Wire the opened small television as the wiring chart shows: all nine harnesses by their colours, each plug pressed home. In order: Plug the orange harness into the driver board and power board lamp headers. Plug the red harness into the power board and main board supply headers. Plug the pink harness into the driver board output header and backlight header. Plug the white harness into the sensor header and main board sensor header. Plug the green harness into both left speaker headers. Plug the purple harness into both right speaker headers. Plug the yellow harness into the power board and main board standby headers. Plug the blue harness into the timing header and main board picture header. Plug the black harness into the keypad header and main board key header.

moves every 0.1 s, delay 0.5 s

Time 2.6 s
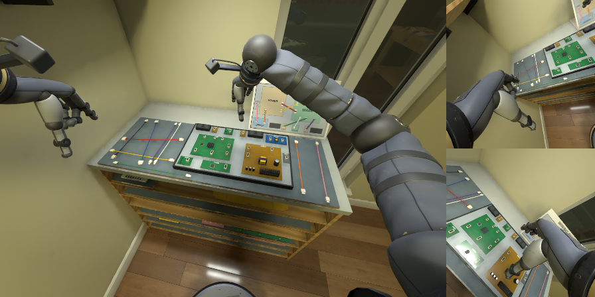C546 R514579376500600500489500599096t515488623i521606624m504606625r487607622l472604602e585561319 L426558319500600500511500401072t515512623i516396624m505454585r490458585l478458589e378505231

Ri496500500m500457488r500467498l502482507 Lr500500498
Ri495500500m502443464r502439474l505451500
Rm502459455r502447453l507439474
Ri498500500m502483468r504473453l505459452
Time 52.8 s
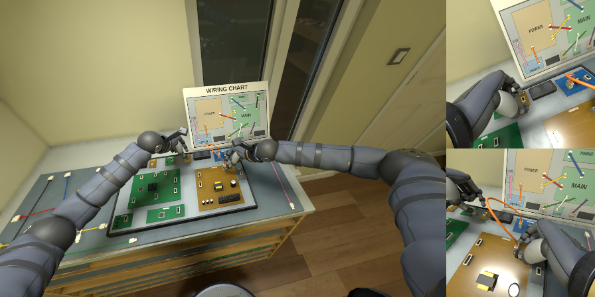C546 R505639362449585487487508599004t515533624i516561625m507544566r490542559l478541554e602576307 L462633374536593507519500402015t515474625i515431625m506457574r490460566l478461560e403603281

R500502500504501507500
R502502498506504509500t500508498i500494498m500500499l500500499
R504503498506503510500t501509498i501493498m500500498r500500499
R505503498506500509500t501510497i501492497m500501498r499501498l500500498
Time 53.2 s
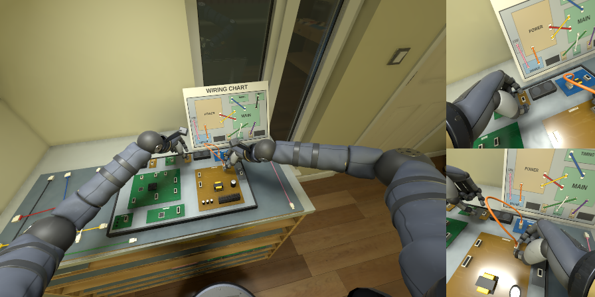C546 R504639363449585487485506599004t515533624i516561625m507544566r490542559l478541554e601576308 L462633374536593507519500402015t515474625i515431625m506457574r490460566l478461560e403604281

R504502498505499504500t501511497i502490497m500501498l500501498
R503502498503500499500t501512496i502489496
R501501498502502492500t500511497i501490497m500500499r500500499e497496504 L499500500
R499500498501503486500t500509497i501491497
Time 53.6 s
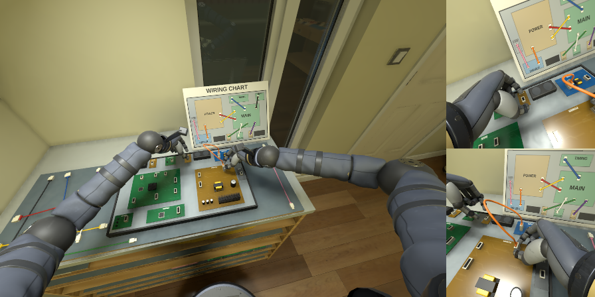C546 R504639363439579494487497599004t515533624i516561625m507544565r490542558l478541553e604583303 L462633374536593507519500402015t515474625i515431625m506457574r490460566l478461560e403604281

R496499500499502483500t500507498i501492498m500500499
R494500501498500482500t500505499i501495499m499500500
R495500501499499482500m500500501r500500501l501499501
R497500500501500484500i500494498m500499502
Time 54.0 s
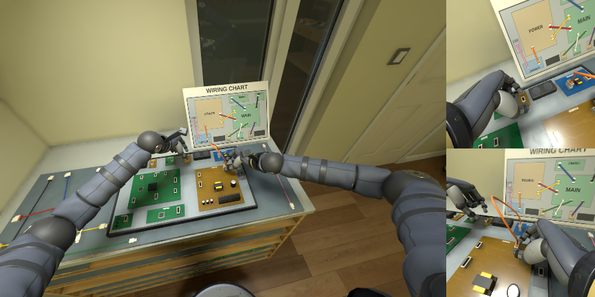C546 R505640362440580499487492599004t516534624i516561625m507545564r490543557l478542551e606584300 L461634374536593507519500402015t515474625i515431625m506457574r490460566l478461560e403604281

R498500500501500491500t500507498i501493498
R499501500t500509497i501492497m499500500
R501501500500500499500t500510497i501491497m500501499r500500499l500501499
Rt500511497i501489497
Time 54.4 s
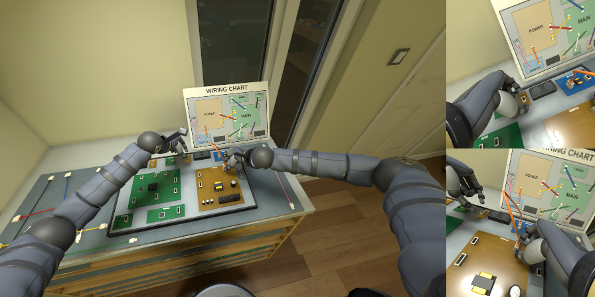C546 R504640362462592499487496599005t515533624i516561625m506545563r490543556l478542551e599579308 L461634374536593507519500402015t515474625i515431625m506457574r490460566l478461560e403604281

Rt500512496i502488496m500500499
Rm500500499
hold
R500501500
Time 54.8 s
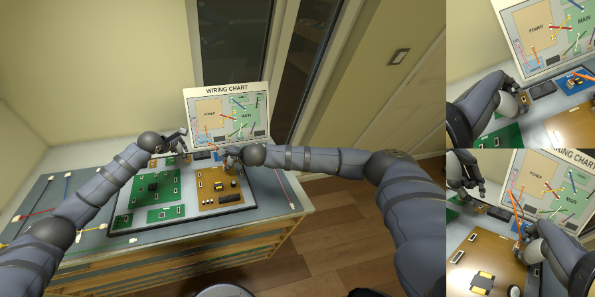C546 R504640362470595499487496599004t515534624i516561625m506545564r490543557l478541552e596578310 L461634374536593507519500402015t515474625i515431625m506457574r490460566l478461560e403604281

hold
R499501500501499501500t502518494i503482494
R499502500503497501500t503526490i505475489
R499504500501498500500t503527489i505474488
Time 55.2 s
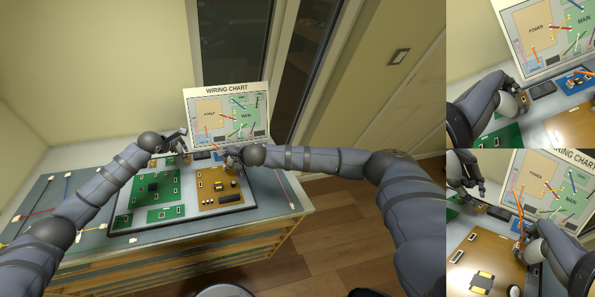C546 R504640362470595500487496599004t515534624i516561625m507545563r490543556l478542551e596578310 L461634374536593507519500402015t515474625i515431625m506457574r490460566l478461560e403604281

R499505500495504499500
R498505501493506499500
R498506500498501500500i505475489
R499506499502497500500
R500506499502498500500
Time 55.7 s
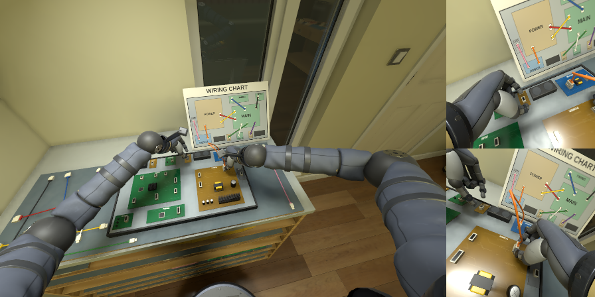C546 R504640362469595501485494599003t515534624i516560625m507545563r490543556l478542551e597579309 L461634374536593507519500402015t515474625i515431625m506457574r490460566l478461560e403604281

hold
hold
R498505500
R498506500498500499500t505534484i506469484
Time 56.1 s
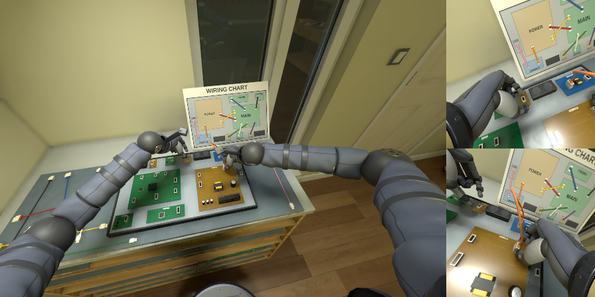C546 R504641362470595498488498599003t514534624i516559625m507545563r490543556l478542551e596579310 L461634374536593507519500402015t515474625i515431625m506457574r490460566l478461560e403604281

R497507500496500499500t506535483i507468483
R496508500498500500500
R497508499505499501500e500506498
R498509498e501505498
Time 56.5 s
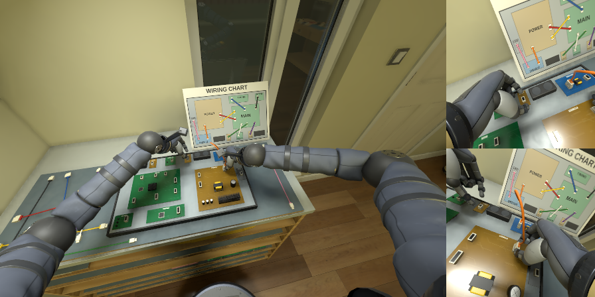C546 R504641362470595499487497599003t514534624i516560625m507545563r490543556l478542551e596579310 L461634374536593507519500402015t515474625i515431625m506457574r490460566l478461560e403604281

R498509500496500499500
R498509501
R497509499502500500500
R498510498505500501500
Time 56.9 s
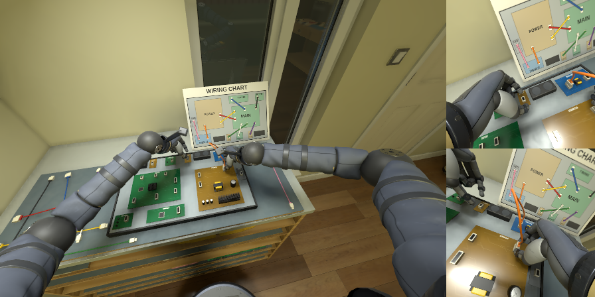C546 R503641363470595498487498599003t514534624i516559624m507545563r490543556l478542551e595579310 L461633374536593507519500402015t515474625i515431625m506457574r490460566l478461560e403604281

R498507500500500500500
R498508500497500500500
hold
R498507500
